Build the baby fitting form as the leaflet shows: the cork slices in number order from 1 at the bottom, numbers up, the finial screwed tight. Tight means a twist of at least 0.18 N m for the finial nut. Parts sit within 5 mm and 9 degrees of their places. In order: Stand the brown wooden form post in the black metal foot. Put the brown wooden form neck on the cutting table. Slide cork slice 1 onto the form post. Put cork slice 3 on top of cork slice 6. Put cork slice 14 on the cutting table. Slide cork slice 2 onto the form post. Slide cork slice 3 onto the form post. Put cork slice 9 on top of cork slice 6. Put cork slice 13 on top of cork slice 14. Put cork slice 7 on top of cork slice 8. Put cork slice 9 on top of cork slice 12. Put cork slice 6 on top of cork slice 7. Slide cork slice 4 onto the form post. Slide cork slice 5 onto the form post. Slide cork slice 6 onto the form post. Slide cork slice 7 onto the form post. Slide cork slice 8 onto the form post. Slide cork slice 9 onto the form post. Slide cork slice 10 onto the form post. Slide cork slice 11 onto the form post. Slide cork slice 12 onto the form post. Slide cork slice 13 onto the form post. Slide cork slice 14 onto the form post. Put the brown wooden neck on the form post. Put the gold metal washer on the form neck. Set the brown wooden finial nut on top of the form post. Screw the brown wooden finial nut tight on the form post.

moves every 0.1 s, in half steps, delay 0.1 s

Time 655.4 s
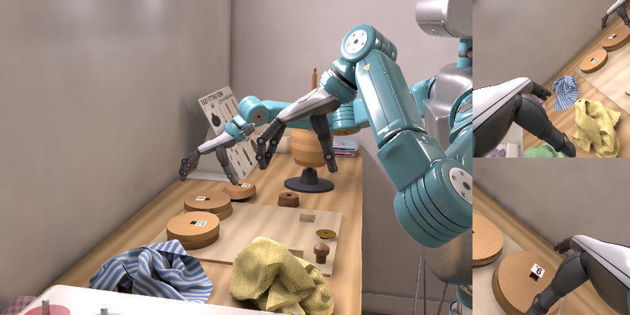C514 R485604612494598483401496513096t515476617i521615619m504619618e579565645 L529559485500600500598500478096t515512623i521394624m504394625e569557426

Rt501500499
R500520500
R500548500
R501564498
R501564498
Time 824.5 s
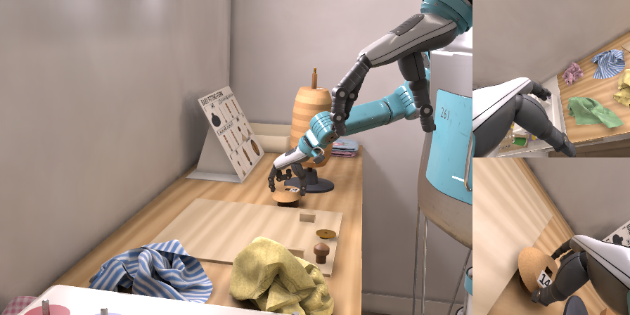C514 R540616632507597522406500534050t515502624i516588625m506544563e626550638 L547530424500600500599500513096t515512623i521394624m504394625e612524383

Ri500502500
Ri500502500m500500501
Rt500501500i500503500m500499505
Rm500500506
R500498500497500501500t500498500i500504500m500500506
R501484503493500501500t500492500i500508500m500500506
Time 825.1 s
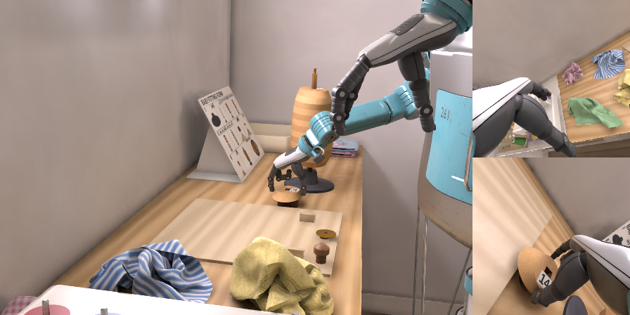C514 R540615632508597522406500534052t515501624i516592625m506544567e626550638 L547530424500600500599500513096t515512623i521394624m504394625e612524383

R501470503487500499500t500488499i500512499m500500505
R503470503479500497500t500490498i500510498m500500504
R502478505473502497500e506466516
R502484505469502497500
R499486506470500500500
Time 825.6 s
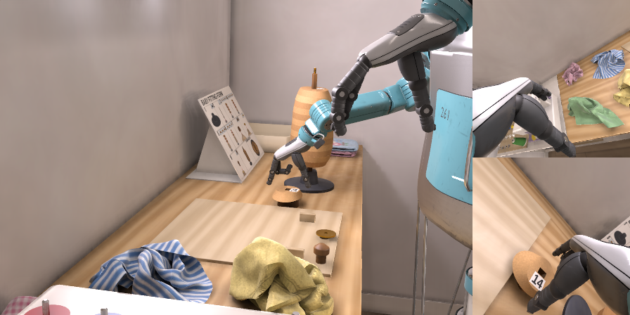C514 R540610633509599507406506534069t515489623i516603625m506544574e628544641 L547530424500600500599500513096t515512623i521394624m504394625e612524383

R500490504474500499500t500499500
R500492504478500499500
R501494503487500499500
hold
hold
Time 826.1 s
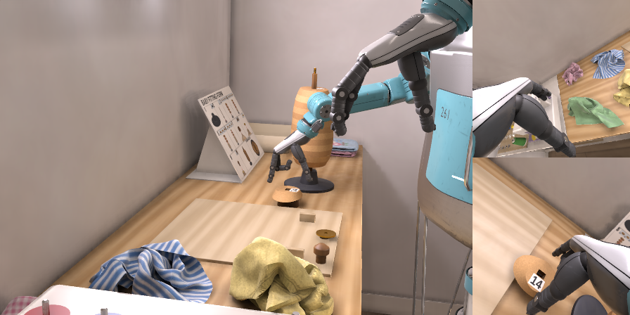C514 R540607633509598485406514532071t515487623i516602625m506544574e629540643 L547530424500600500599500513096t515512623i521394624m504394625e612524383

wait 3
Ri500504498
Rt500495498i501510496m499502509
Rt499488494i503519491m498520531
Rt499481488i505524485m498557540
Rt499481487i505521485m499581525
Rt498487489i503512490m500565506
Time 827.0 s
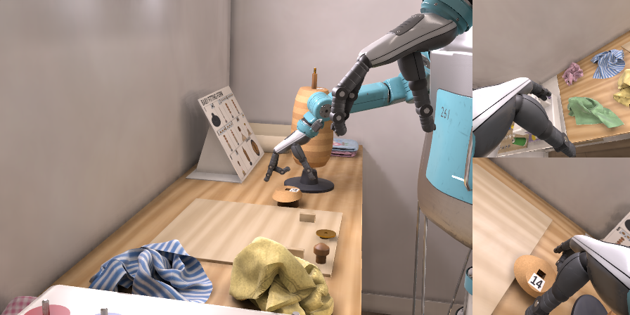C514 R541607633510598485406514532096t515477618i518617619m504561604e629540643 L547530424500600500599500513096t515512623i521394624m504394625e612524383

Rt501494493i501506493
Rm500514494
hold
R500504500t500504504i500494505m500498503
R500516500500502500500t500510509i500489510m500489509
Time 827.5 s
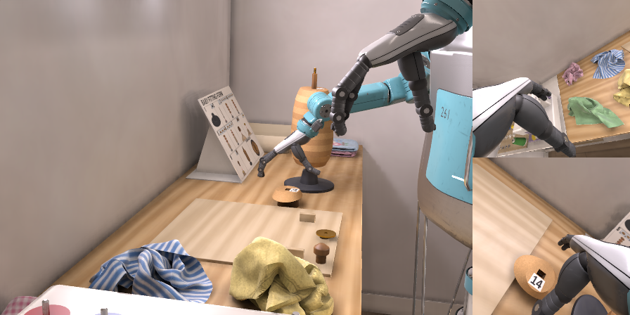C514 R541607633510598486406514532096t515464606i521629607m504629609e629540643 L547530424500600500599500513096t515512623i521394624m504394625e612524383

R500524500t500511509m500488509
R499526502500502500500t500510508i500488509m500488509
R499526502t500507505i500487509m500488508
R500524500t500505503i500486508m500488507
R500522500t500504502i500491505m500488504
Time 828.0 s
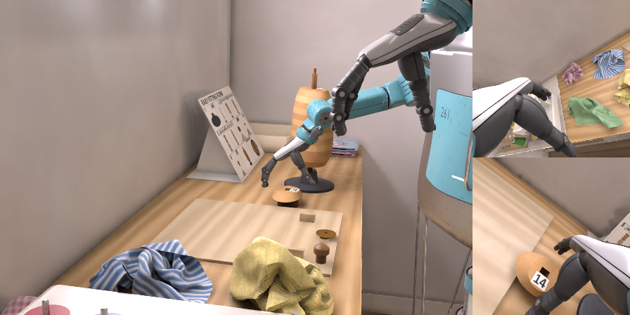C514 R540613633510598485407514534096t515477617i521614620m504614621e628542642 L547530424500600500599500513096t515512623i521394624m504394625e612524383

R500522500t500504502i500494503m500494502
R501520498t500507504i500496502m500496501e496504500
Rt500508504m500499500
Rt500506503
Ri500501500
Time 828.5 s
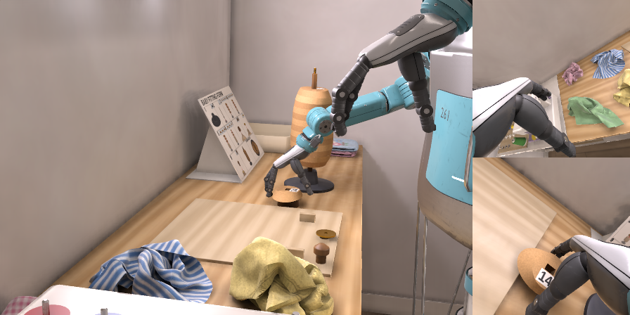C514 R541618633510598485407514534096t515485622i521602625m504603626e627543642 L547530424500600500599500513096t515512623i521394624m504394625e611524383

R500500500t500505501i500499500m500499500
Rt500503501m500496500
Rt500507501i500493500m500490500
Rt500511501i500489500m500488500
Rt500513500m500488500
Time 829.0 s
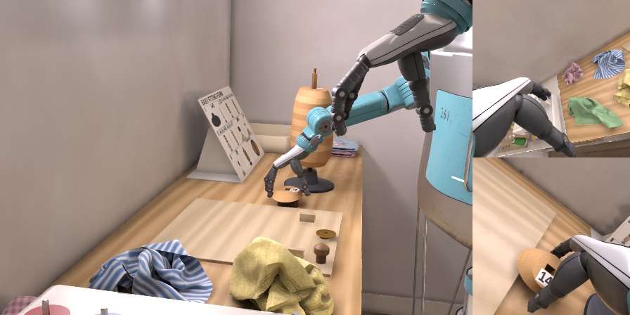C514 R540618633510598485407514534092t515492624i521599626m504599625e627543641 L547530424500600500599500513096t515512623i521394624m504394625e611524383

Rt500511500i500491500m500488500
Rt500503500i500502500m500488500
Rt500505501i500497500m500501500
Rt501512501i500492500m500501500
Rt501520500i500486500m500500499
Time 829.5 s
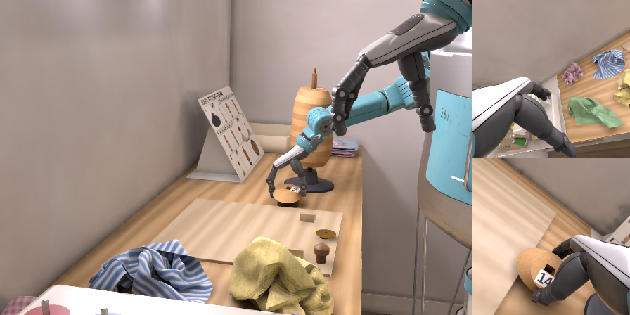C514 R540618633510598485407514534069t515503625i521591626m504582625e627543641 L547530424500600500599500513096t515512623i521394624m504394625e611524383

Ri500487500
Rt501520498i500485499m500494499
Rt501520498
R499498502t502520498i499485499m500496500
R499496502t502521498i499486500
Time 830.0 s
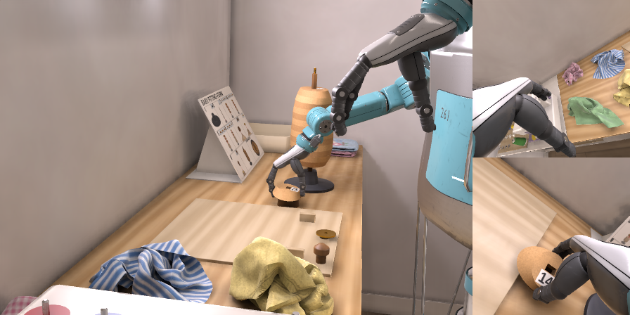C514 R541618633510598485407514534063t515506625i521587625m504581624e627543642 L547530424500600500599500513096t515512623i521394624m504394625e611524383

R500492500
R501488498
R500488500
R500488500
R500490500
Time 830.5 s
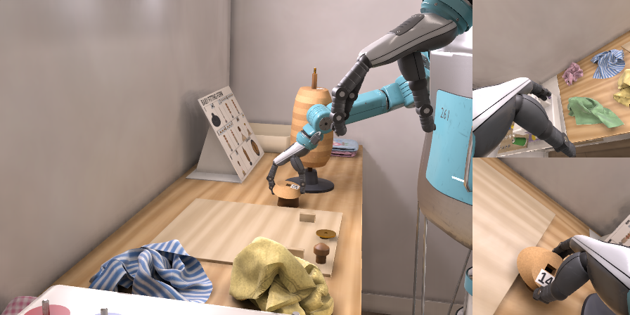C514 R540615633509598485407514534062t515506625i521587625m504580625e628542642 L547530424500600500599500513096t515512623i521394624m504394625e611524383

R500492500
hold
hold
hold
R500496500
R500490500t503521499
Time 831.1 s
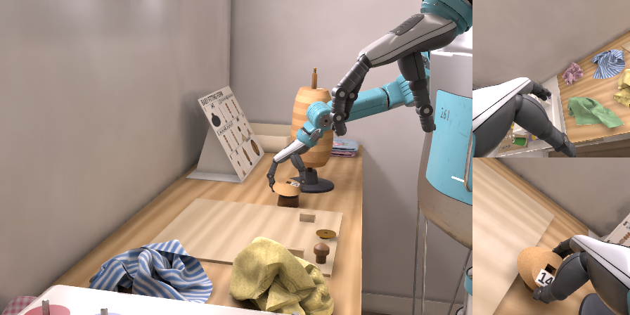C514 R540614633510598485407514534062t515506625i521587625m504580625e628542642 L547530424500600500599500513096t515512623i521394624m504394625e611524383

R500482500
R500476500
R500466500
R500456500501500498500
R497448501503500497500
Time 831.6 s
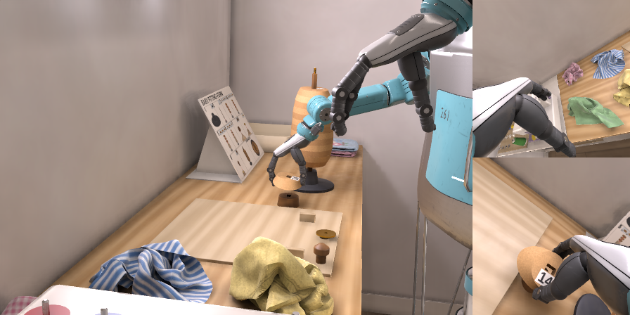C514 R540608633509598485407514534062t516506625i521587625m504580625e629540643 L547530424500600500599500513096t515512623i521394624m504394625e611524383

R495440502504502495500
R494430504508502492500
R493420506509500491500
R493412510509498491500e475466513
R495406515507496490500
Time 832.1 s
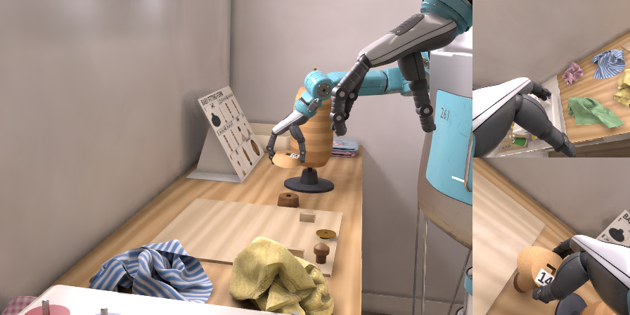C514 R539591634514599491408517535062t516506625i521587625m504580625e627535645 L547530424500600500599500513096t515512623i521394624m504394625e611524383

R502400521505494489500
R506398527502492490500
R510400531500488491500
R513400534500486491500
R518402539497486492500
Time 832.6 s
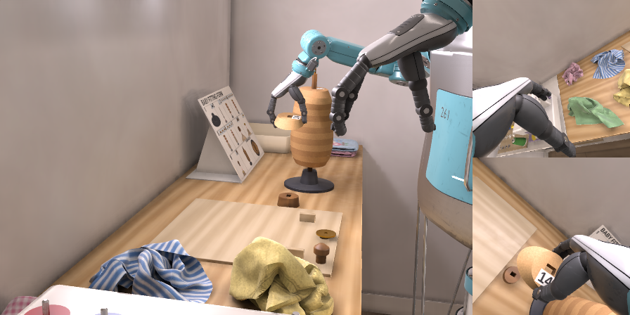C514 R541564640523597495407523530062t516506625i521587625m504580625e622529647 L547530424500600500599500513096t515512623i521394624m504394625e612524383

R521404542494484493500
R524406545493480495500
R527408547493478497500
R532412551490478498500
R534420557490480498500
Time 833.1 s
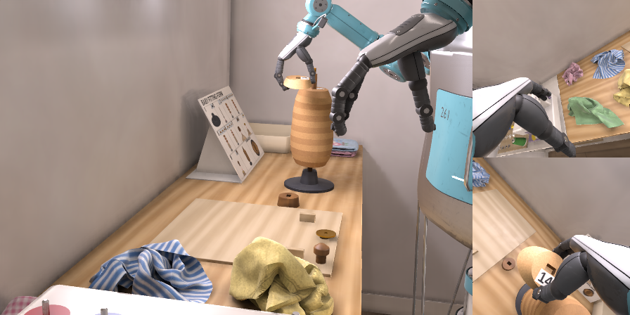C514 R547539651528596495405528513062t516506625i521587625m504580625e616524648 L547530424500600500599500513096t515512623i521394624m504394625e612524383

R536444571492484499500
R540468583496490498500e492472503
R539488585e503474503
R534500576e504480502
R527504562e497484503
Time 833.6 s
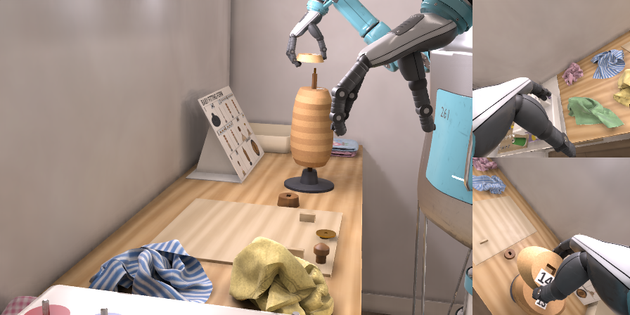C514 R557525670529595492404529499062t516506625i521587625m504580625e613517649 L547530424500600500599500513096t515512623i521394624m504394625e612524383

R519504550e495486502
R513504534
R508502521
R504502511
hold
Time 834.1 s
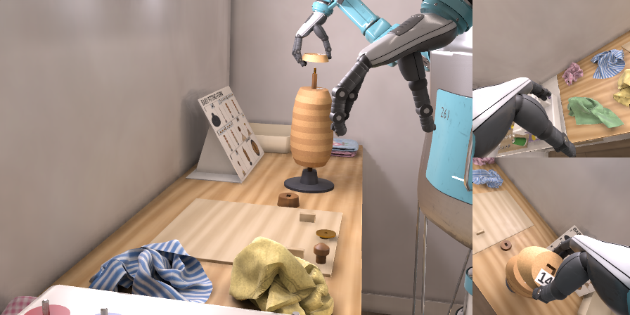C514 R562526682529595492404529499062t516506625i521587625m504580625e612514649 L547530424500600500599500513096t515512623i521394624m504394625e612524383

hold
hold
R481500503498500499500
R461500505
R448500503
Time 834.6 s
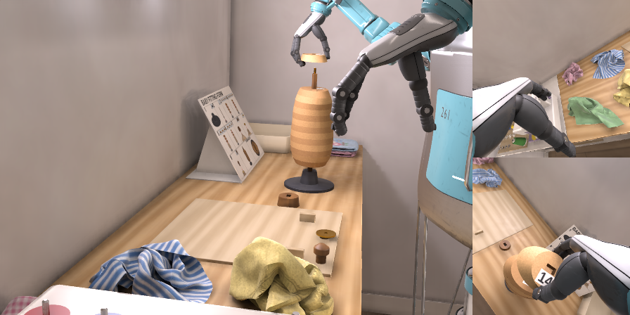C514 R559526682530595492404530499062t516506625i521587625m504580625e611513649 L548530424500600500599500513096t515512623i521394624m504394625e612524383

R446500504498498499500
R452500505498498499500
R461500505
R477500503
hold
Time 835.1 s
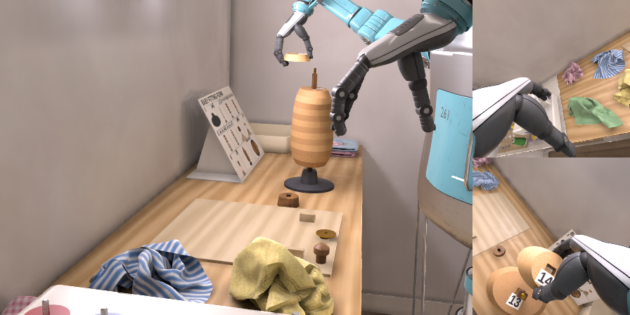C514 R547526683531595491405531498062t516506625i521587625m504580625e601505647 L547530424500600500599500513096t515512623i521394624m504394625e612524383

hold
hold
hold
R521502498
R539506495
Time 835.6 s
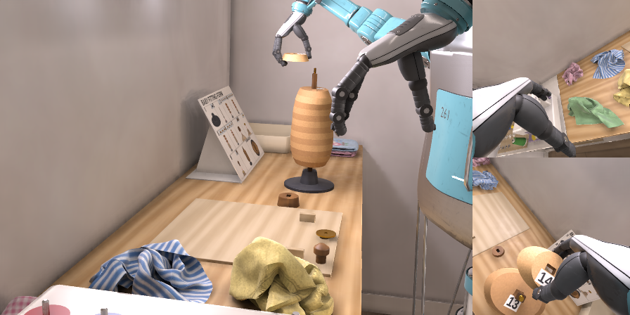C514 R547526683530595491405530498062t516506625i521587625m504580625e600504647 L547530424500600500599500513096t515512623i521394624m504394625e612524383

R554508496
R557508495
R551508494
R539506495
R523504497
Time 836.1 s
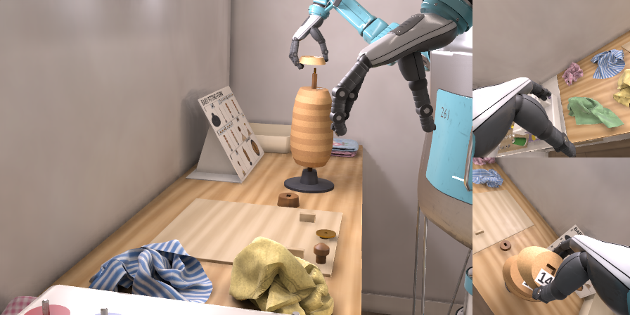C514 R561528682530595491405530498062t516506625i521587625m504580625e611513649 L547530424500600500599500513096t515512623i521394624m504394625e612524383

hold
hold
R498500499498500499500
hold
hold
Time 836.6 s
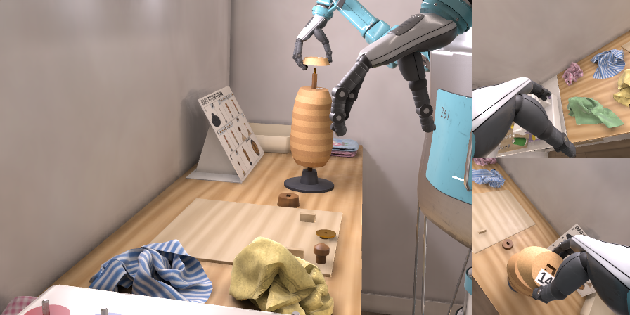C514 R562529682530595491405530498062t516506625i521587625m504580625e612515649 L547530424500600500599500513096t515512623i521394624m504394625e612524383

R499506502
R499510502
R500508500
hold
hold
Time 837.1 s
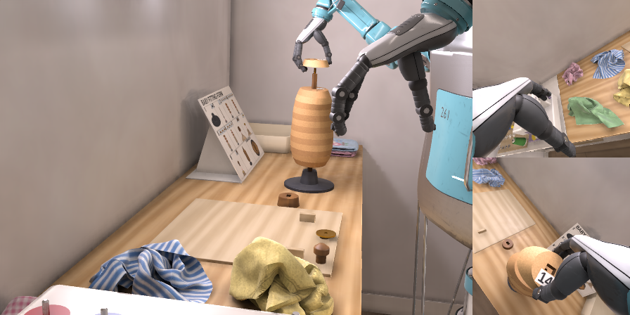C514 R562530682531595491405530498062t516506625i521587625m504580625e613515649 L547530424500600500599500513096t515512623i521394624m504394625e612524383

hold
R500504500t501520498i498485500m501498499
R500508500e508500501
R500510500e511500500
R500508500500502500500
R500506500
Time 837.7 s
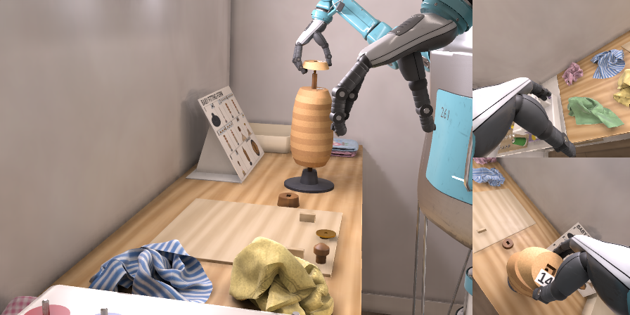C514 R562532682531595490405531498062t515506625i520587625m505579624e614516649 L548530424500600500599500513096t515512623i521394624m504394625e612524383

R500508500
R500510500
R500510500
R500512500
R500512500
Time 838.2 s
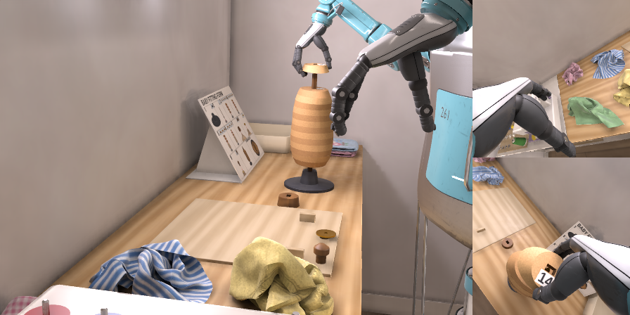C514 R562534682531595490405531498062t515506625i520587625m505579624e615517649 L547530424500600500599500513096t515512623i521394624m504394625e612524383

R500512500
R500512500
R500512500
R500510500
R500510500
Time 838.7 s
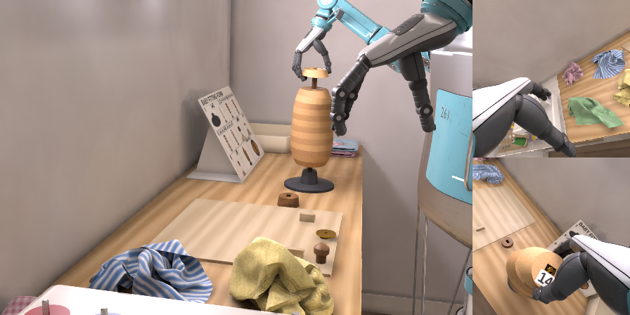C514 R562537682531595490405531498062t515506625i520587625m505579624e616518649 L547530424500600500599500513096t515512623i521394624m504394625e612524383

R500508500
hold
hold
R500508500
R500518500
